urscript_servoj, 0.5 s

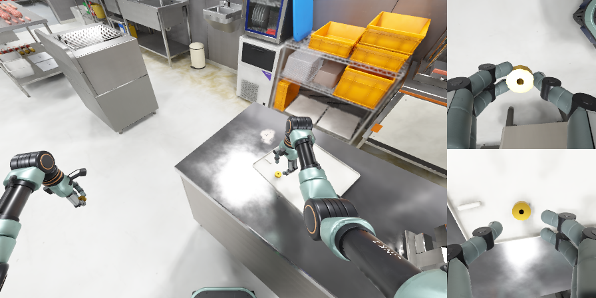R joints 38 3 59 2 -96 150, 612 -258 83, 1 0 -100, -87 -49 -1, 44, tips 0 -31 146, 12 30 147, -12 30 147. L joints 13 46 73 45 -90 28, 456 555 78, 0 0 -100, -76 -65 0, 22, tips 0 20 145, 12 -18 146, -12 -20 147. Torso joints 844. Base. Head 0 49. Camera 132 2 753, 65 0 -76, 0 -100 0
servoj([0.6645, 0.0443, 1.0266, 0.0396, -1.6837, 2.6123]) # right
rq_move(166) # right
set_thumb([0.000, -0.031, 0.146]) # right
set_index([0.012, 0.030, 0.147]) # right
set_middle([-0.012, 0.030, 0.147]) # right
servoj([0.2202, 0.8006, 1.2746, 0.7798, -1.5781, 0.4915]) # left
rq_move(210) # left
set_thumb([0.000, 0.020, 0.145]) # left
set_index([0.012, -0.018, 0.146]) # left
set_middle([-0.012, -0.020, 0.147]) # left
set_torso([0.844])
set_base([0.000, 0.000, 0.0000])
set_head([-0.0010, 0.8561])

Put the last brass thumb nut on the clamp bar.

servoj([0.6784, 0.0364, 0.8532, 0.0329, -1.5243, 2.6108]) # right
rq_move(189) # right
set_thumb([0.000, -0.023, 0.144]) # right
set_index([0.012, 0.023, 0.145]) # right
set_middle([-0.012, 0.023, 0.145]) # right
servoj([0.3342, 0.6156, 1.4455, 0.6000, -1.7964, 1.0553]) # left
rq_move(240) # left
set_thumb([0.000, 0.009, 0.141]) # left
set_index([0.012, -0.010, 0.143]) # left
set_middle([-0.012, -0.010, 0.144]) # left
set_base([0.000, 0.000, 0.0004])
